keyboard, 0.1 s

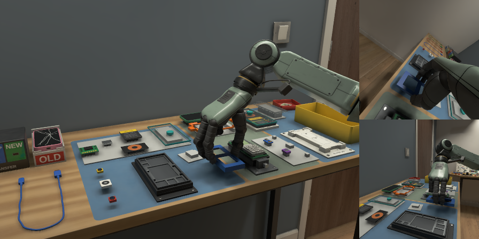R 104 356 752, 0 100 1, -92 0 -39, 48, tips 20 23 148, 31 90 150, 8 89 149, -13 48 73. Base. Camera 408, 0 33 94, 100 1 0

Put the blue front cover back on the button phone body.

> d11 r7 w9 x15
